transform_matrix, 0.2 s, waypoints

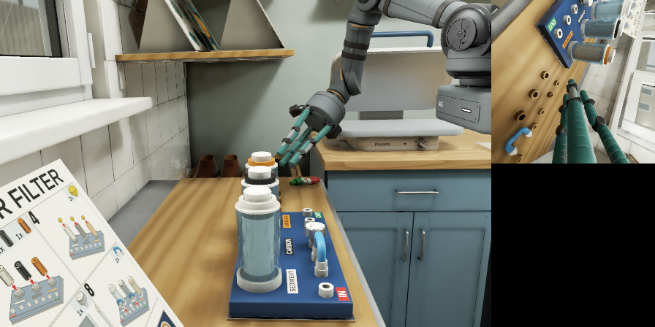R 517 -11 983, 58 60 -56, -27 78 56, 29. Base. Camera 540 948 1207, 8 -97 -24, -100 -7 -3
matrix: -0.773 -0.266 0.576 0.517 0.173 0.785 0.595 -0.011 -0.610 0.560 -0.561 0.983; gripper: 0.029
base: 0.000 0.000 0.000

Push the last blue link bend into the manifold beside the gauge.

matrix: -0.724 -0.402 0.561 0.530 -0.022 0.825 0.564 -0.060 -0.690 0.396 -0.606 0.979
base: 0.000 0.000 0.001
